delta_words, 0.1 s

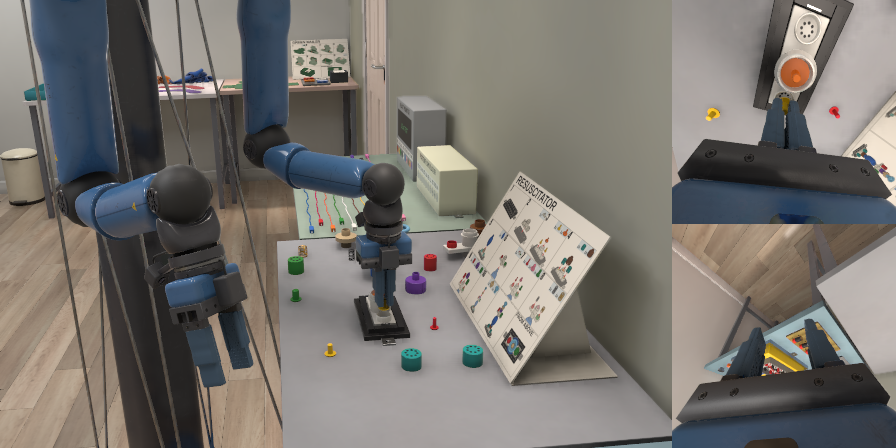R -149 445 744, 22 94 -26, 42 15 90, 52. L 75 555 1165, 0 100 0, 98 0 21, 8. Base. Camera 623, -1 33 94, 100 3 0

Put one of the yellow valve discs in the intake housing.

R right 0 tipaway 0 L down 2 close 3 B500500500
